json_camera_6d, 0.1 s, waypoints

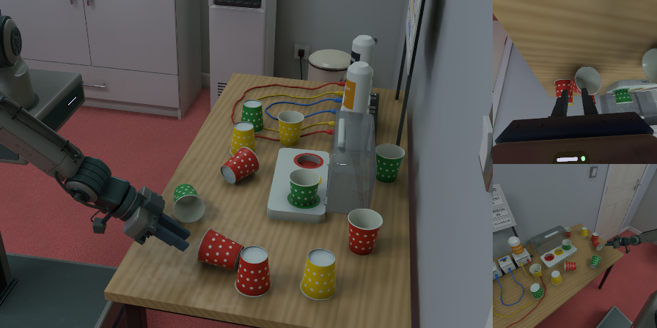R -129 152 1212, 76 55 35, -1 -54 84, 25. Base. Camera 856, 2 -85 -53
{"arm": {"position": [-0.129, 0.152, 1.212], "rotation": [-0.652, 0.642, 0.403, -0.007, -0.537, 0.844], "gripper": 0.025}, "base": [0.000, 0.000, 0.000]}

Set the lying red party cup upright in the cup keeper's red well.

{"arm": {"position": [-0.109, 0.174, 1.214], "rotation": [-0.651, 0.648, 0.395, -0.024, -0.538, 0.842], "gripper": 0.025}, "base": [0.000, 0.000, 0.000]}
